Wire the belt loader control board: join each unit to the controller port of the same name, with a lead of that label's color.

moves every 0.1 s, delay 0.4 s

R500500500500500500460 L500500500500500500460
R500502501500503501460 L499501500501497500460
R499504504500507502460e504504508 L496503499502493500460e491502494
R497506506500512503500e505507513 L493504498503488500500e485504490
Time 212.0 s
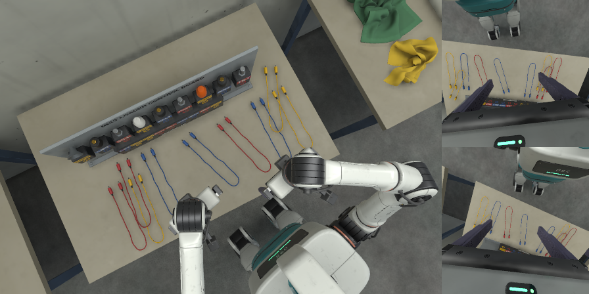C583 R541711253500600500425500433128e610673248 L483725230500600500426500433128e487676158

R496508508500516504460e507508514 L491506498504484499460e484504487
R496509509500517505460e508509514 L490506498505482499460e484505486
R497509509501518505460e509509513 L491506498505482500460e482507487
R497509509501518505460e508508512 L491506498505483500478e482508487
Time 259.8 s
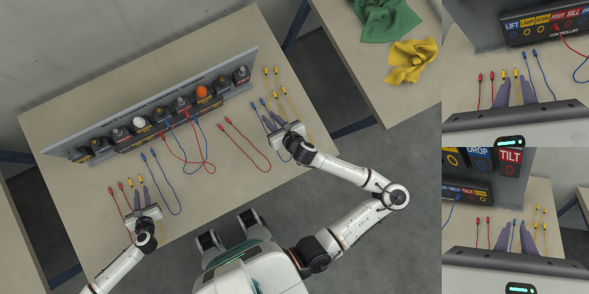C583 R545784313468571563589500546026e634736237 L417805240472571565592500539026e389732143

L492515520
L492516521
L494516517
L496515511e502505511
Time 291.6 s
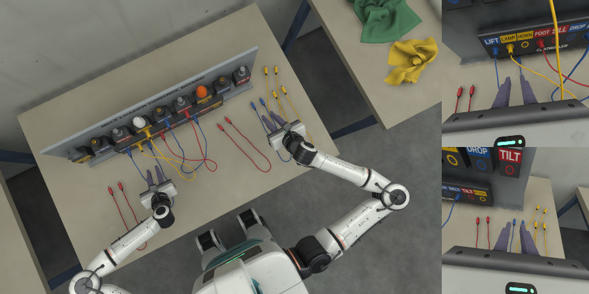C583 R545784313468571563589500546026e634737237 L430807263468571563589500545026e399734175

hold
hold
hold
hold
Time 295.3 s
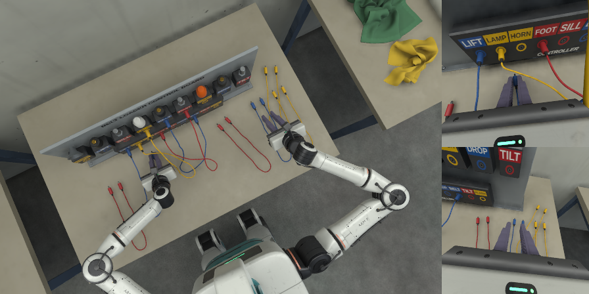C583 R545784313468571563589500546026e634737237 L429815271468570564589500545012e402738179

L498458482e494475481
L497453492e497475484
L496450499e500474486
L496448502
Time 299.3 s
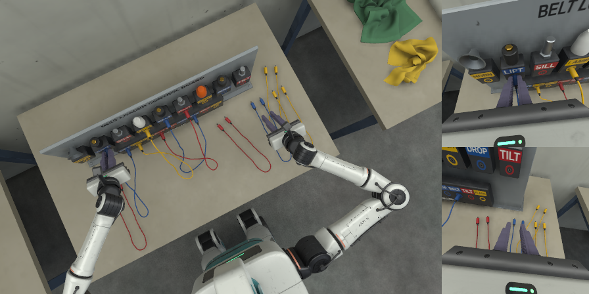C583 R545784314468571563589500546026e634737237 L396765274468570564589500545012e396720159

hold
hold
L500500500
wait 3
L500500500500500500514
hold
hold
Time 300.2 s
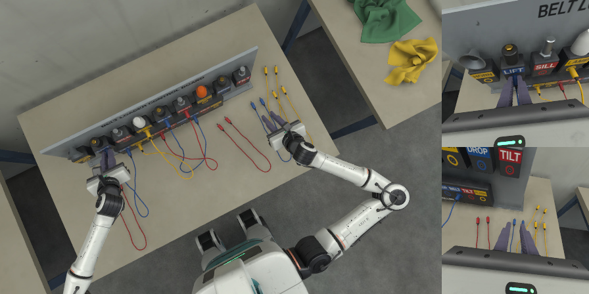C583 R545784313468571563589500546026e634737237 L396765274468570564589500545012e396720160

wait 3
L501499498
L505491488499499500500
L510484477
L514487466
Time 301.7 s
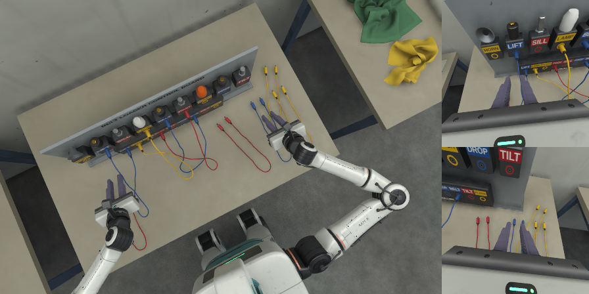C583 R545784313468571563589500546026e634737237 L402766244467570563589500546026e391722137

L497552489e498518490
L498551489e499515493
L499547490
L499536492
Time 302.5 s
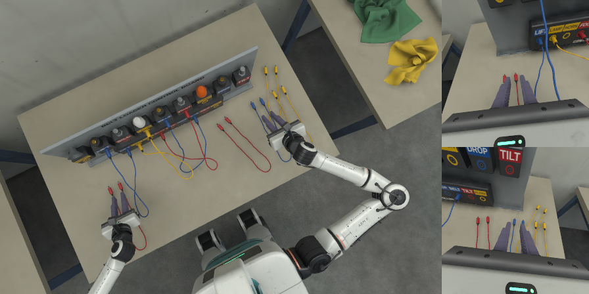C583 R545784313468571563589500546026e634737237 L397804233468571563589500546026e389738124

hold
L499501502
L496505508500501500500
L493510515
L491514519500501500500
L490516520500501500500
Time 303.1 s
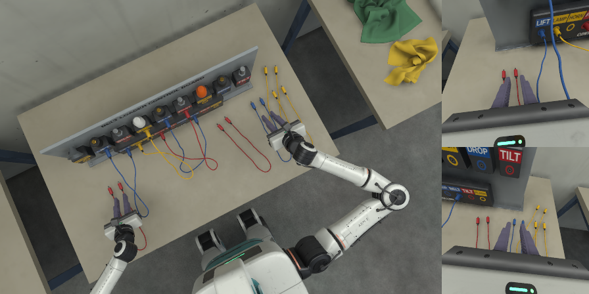C583 R545784313468571563589500546026e634737237 L397806232468571563589500546026e389739124

L492516516500501500500
L495514511
L497513507
L498512504e500502507
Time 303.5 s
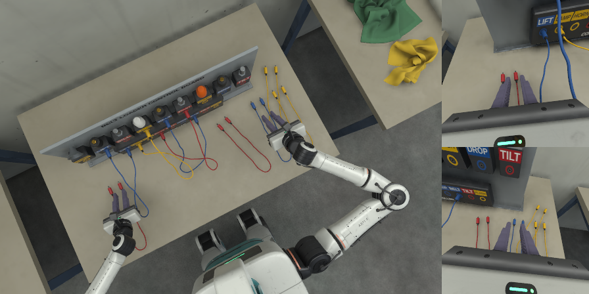C583 R545784313468571563589500546026e634737237 L393810239468571563590500544026e388740131

L499507502e500500504
Le500498502
L500500500
L500500500500500500474
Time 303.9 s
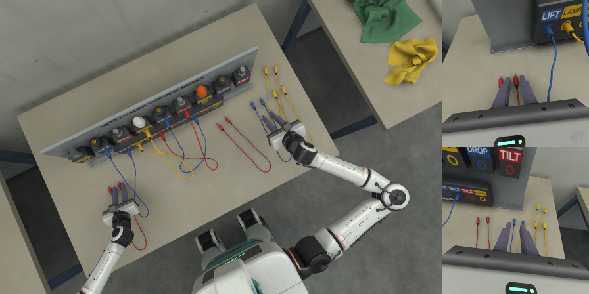C583 R545784313468571563589500546026e634737237 L391817244469571563590500544026e388741135

hold
hold
hold
hold
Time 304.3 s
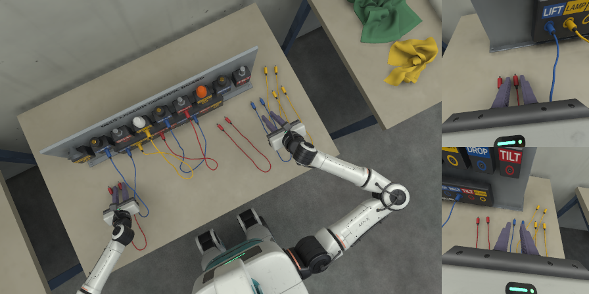C583 R545784313468571563589500546026e634736237 L391818244469571563590500544026e388741136

hold
hold
hold
L502489494
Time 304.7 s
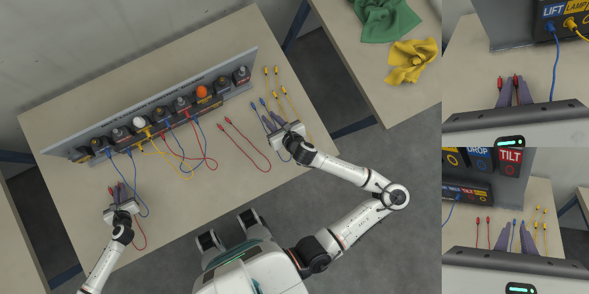C583 R545784313468571563589500546026e634736237 L391818244469571563590500544012e388741136

L505477489
L507467488
L507461490
L506456496
L505453501e502483496
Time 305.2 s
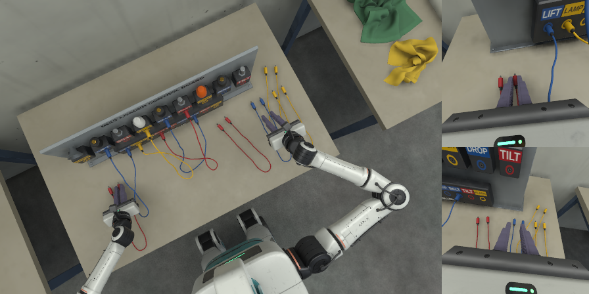C583 R545784313468571563589500546026e634736237 L392813241469571564590500544012e388740132

L504451505
L504450506
L507451507
L512454509
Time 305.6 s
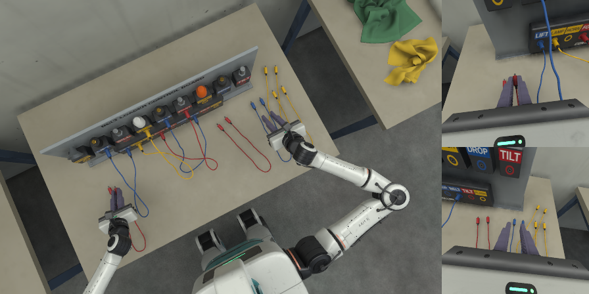C583 R545784313468571563589500546026e634737237 L395794239469571564590500544012e389735127

L522462514500499500500
L532472518e507474532
L539484521e510474538
L543494523e512479542
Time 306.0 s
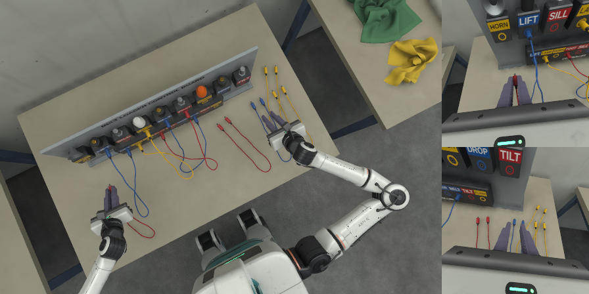C583 R545784313468571563589500546026e634737237 L398773242469571563590500544012e390728130

L540498527e514484544
L533499532501500500500e517487544
L515497538
L499497541
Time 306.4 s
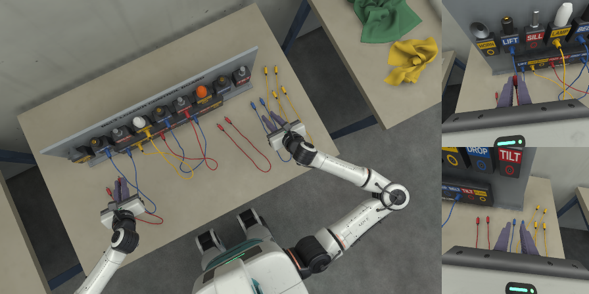C583 R545784313468571563589500545026e634737237 L414765251468571563589500545012e393717147

L490499536
L488501528501500500500
L489502521
L491504517
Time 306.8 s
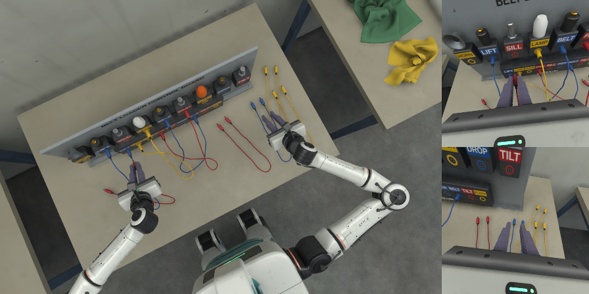C583 R545784313468571563589500545026e634737237 L422764267468571563589500545012e400714164

L495503509
L498501503
hold
hold
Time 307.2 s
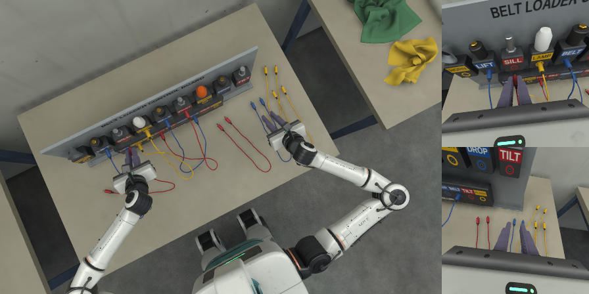C583 R545784313468571563589500546026e634737237 L417765278468571563589500545012e402716169

hold
L498500503
L496500507
L496501509e504498505
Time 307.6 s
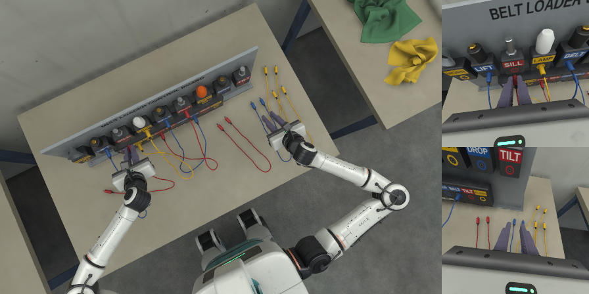C583 R545784313468571563589500546026e634737237 L417765278468570563589500545012e402716170

L496500509
L496499509500500500500
L494499510
L494500510
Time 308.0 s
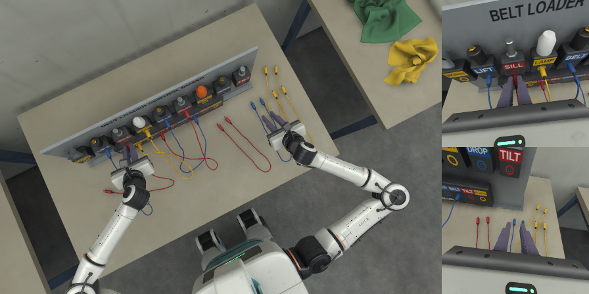C583 R545784313468571563589500546026e634737237 L415766281468571563589500545012e402716171

L493500511
hold
hold
L497500503
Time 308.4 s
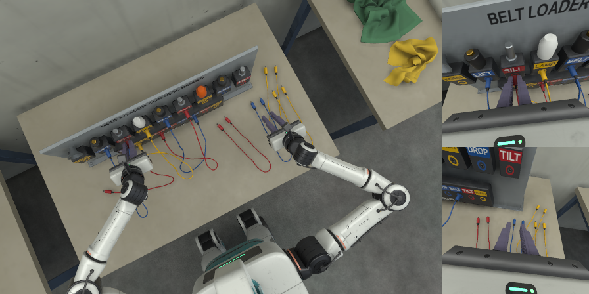C583 R545783313468570563589500546026e634737237 L415765283469572562589500545012e404716173

L499500498
hold
L500499498
hold
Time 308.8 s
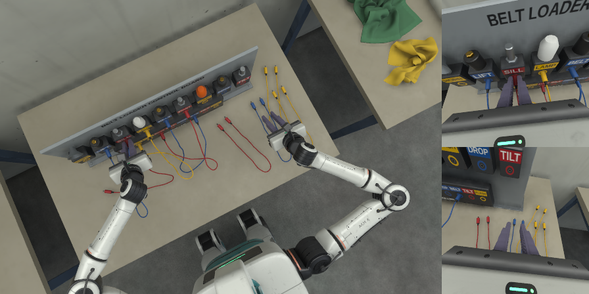C583 R545784313468571563589500546026e634737237 L414765283468571563589500545012e404716173

hold
L500499498500500500514
hold
hold
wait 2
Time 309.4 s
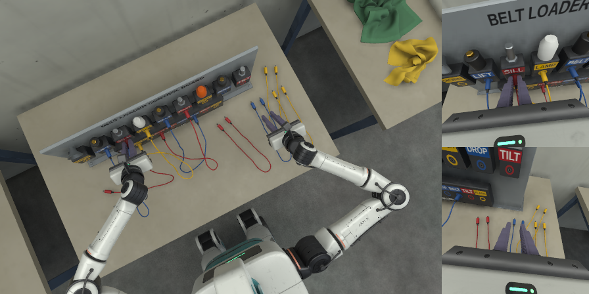C583 R545784314468571563589500546026e634737237 L414765283468571563589500545012e403716173

hold
L502496495
L506488487
L511486477500498500500
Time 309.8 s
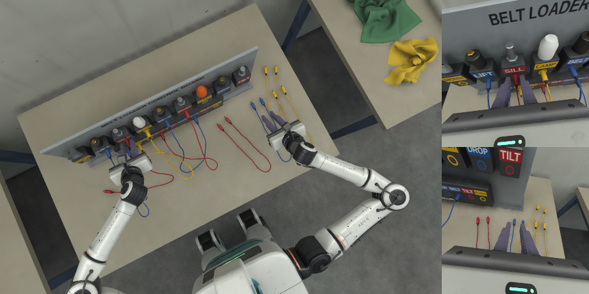C583 R545784313468571563589500546026e634737237 L414765283468571563589500545026e403716172

L513491466500494500500
L512500459499490500500e499488487
L509509455499486500500
L499512456499484500500
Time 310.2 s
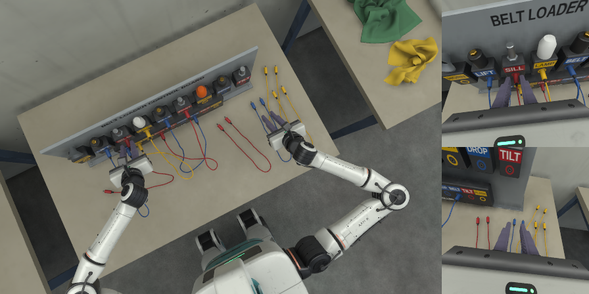C583 R545784313468571563589500546026e634737237 L417761277468571563589500546026e402714169

L482510460500483500500
L467507465500483500500
L458505471499483500500e491503481
L456508476499483500500e492504484
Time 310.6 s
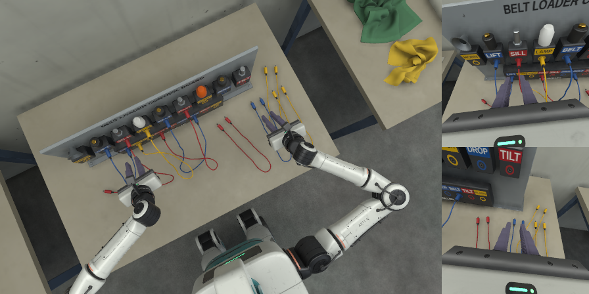C583 R545784313468571563589500546026e634737237 L421763261458570557581500559026e401710164

L459516478499483500500e493508490
L467527481499483500500e495511499
L477538486499483500500e498513511
L485544490500483500500e501515519
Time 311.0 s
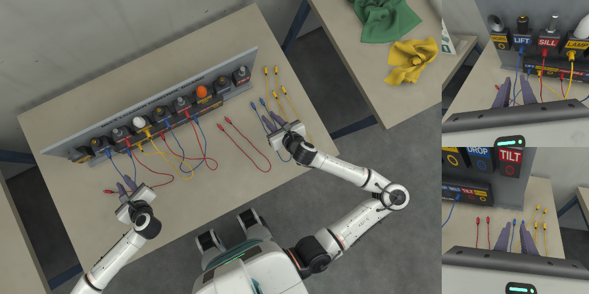C583 R545784313468571563589500546026e634737237 L404766245444570543561500579026e397712156

L491548492500484501500e503519525
L494548494500486500500e504520525
L495546494500487500500e505521524
L495539495500488500500e505518520
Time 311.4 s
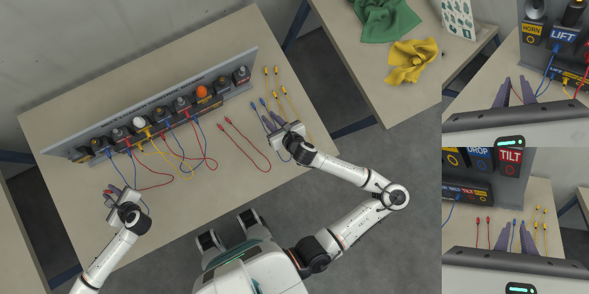C583 R545784313468571563589500546026e634737237 L394779239436571529542500591026e396718159

L497529497500491500500
L498516498500495500500
L499506499
L500501499
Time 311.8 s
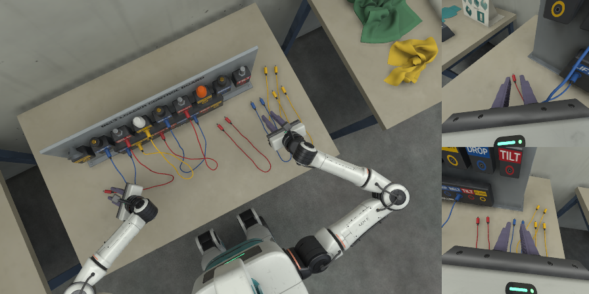C583 R545784313468571563589500546026e634737237 L391799236431571514521501598026e398727169

L501500500
hold
hold
L488508502
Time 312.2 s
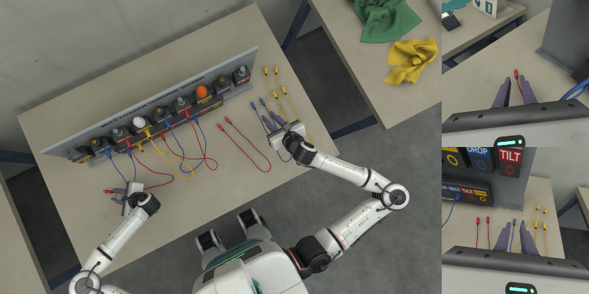C583 R545784313468571563589500546026e634737237 L390805235430571510514500599026e398729171

L477516504500499500500
L474521504500498500500
L478520504
L485519503
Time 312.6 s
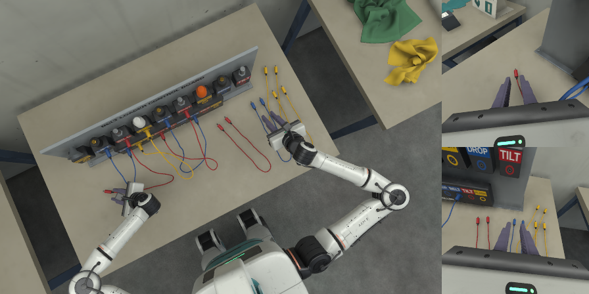C583 R545784313468571563589500546026e634737237 L387808236430571510514501599026e398730171

L492517502501500500500
L497510501
L499503500
hold
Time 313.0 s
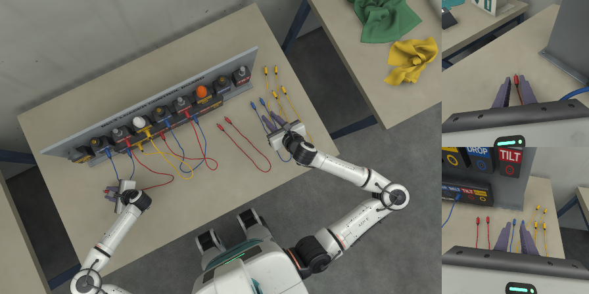C583 R545784313468571563589500546026e634737237 L379815237430571508513501599026e397735171

L500500500500500500474
hold
hold
hold
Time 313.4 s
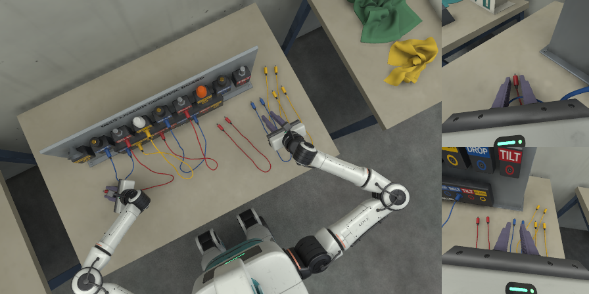C583 R545784313468571563589500546026e634737237 L378818237430571509513500599026e397736171

hold
hold
L507488499
L514474498e501484498
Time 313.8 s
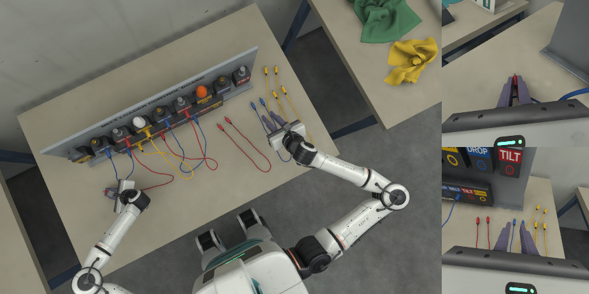C583 R545784313468571563589500546026e634737237 L378818237430571509513500599012e397736171

L517463499500501500500e502477497
L517458500499503500500
L516453501499506500500
L514450502500508500500
L513448503500509500500
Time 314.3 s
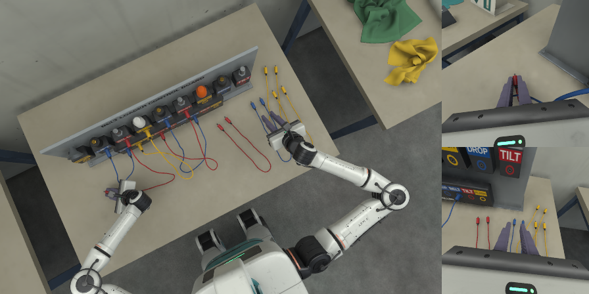C583 R545784313468571563589500546026e634737237 L382811237430571510513500599012e397730170

L514448505500509500500
L519450507500510500500e505476491
L525455510500511500500e508476496
L534466516500511500500
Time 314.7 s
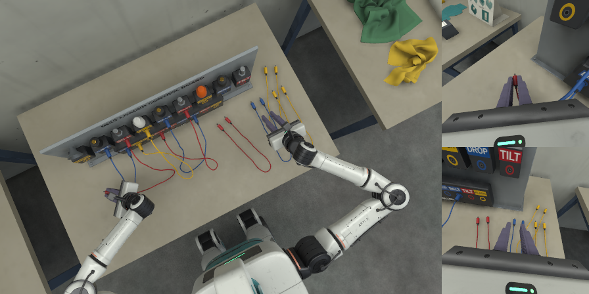C583 R545784313468571563589500546026e634737237 L389790238431571517523500597012e397721164

L542479521500511500500
L547490525500510500500
L549497526500510500500
L550500526500510500500e524493529
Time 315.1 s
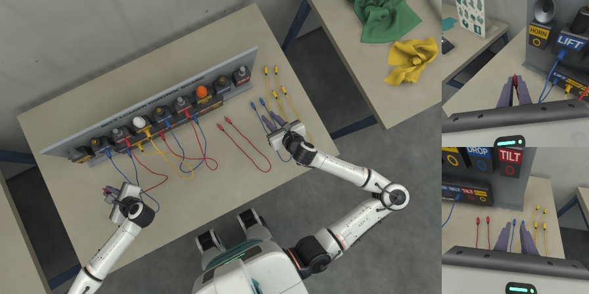C583 R545784313468571563589500546026e634737237 L398769241435571527538500592012e400711163

L550501525500510500500e525493528
L550500525500510500500e526496527
L550500526501510499500e527498526
L549500526501510499500
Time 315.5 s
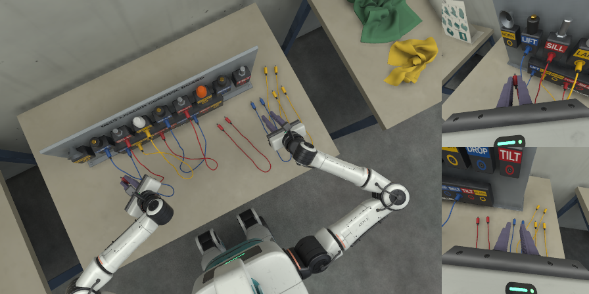C583 R545784313468571563589500546026e634737237 L421765254440571538553500584012e409708176

L549500525500510500500
L550501525500510500500
L548504527501510500500
L536515530501512500500
